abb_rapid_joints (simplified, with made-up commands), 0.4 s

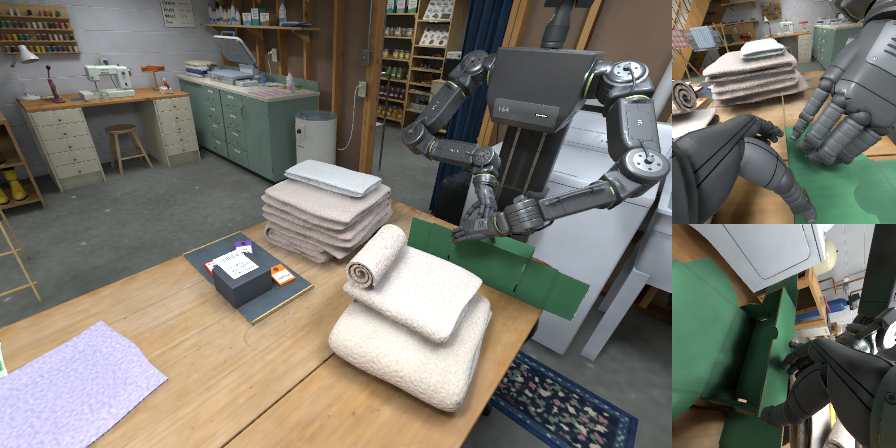R joints 35 22 -79 112 5 -70 13, 410 35 154, 40 -25 -88, 45 89 -5, 54, tips 13 6 105, 18 73 105, 3 73 106, -10 74 102, -23 75 91. L joints 52 29 -74 67 107 -65 -38, 463 64 139, -52 -13 -84, -33 94 6, 81, tips 14 13 101, 17 -89 104, 3 -90 105, -10 -90 103, -24 -88 85. Torso joints 844. Base. Camera 1342 330 654, -63 -59 -51, -70 71 3
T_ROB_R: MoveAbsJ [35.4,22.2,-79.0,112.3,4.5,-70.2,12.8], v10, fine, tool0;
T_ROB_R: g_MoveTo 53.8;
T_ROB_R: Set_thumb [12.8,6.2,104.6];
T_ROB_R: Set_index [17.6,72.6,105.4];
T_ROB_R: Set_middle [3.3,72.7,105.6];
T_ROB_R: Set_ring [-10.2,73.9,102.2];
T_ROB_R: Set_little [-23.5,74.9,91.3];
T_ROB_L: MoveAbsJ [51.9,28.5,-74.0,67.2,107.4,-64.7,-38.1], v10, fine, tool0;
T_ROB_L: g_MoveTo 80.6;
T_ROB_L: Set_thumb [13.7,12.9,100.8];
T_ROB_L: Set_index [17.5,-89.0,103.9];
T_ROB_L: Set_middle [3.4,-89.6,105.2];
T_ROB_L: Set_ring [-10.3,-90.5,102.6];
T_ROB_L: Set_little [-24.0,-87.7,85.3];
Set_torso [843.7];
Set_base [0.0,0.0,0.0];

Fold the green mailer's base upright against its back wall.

T_ROB_R: MoveAbsJ [34.9,22.2,-79.3,111.1,3.9,-68.9,12.9], v20, fine, tool0;
T_ROB_R: g_MoveTo 54.4;
T_ROB_R: Set_thumb [12.9,5.9,104.6];
T_ROB_R: Set_middle [3.3,73.2,105.5];
T_ROB_R: Set_ring [-10.3,73.9,102.3];
T_ROB_R: Set_little [-23.4,74.7,91.3];
T_ROB_L: MoveAbsJ [51.2,29.2,-73.6,68.3,107.6,-63.8,-37.9], v20, fine, tool0;
T_ROB_L: g_MoveTo 73.3;
T_ROB_L: Set_thumb [10.4,5.7,102.8];
T_ROB_L: Set_index [17.0,-88.9,104.6];
T_ROB_L: Set_middle [3.3,-90.0,105.1];
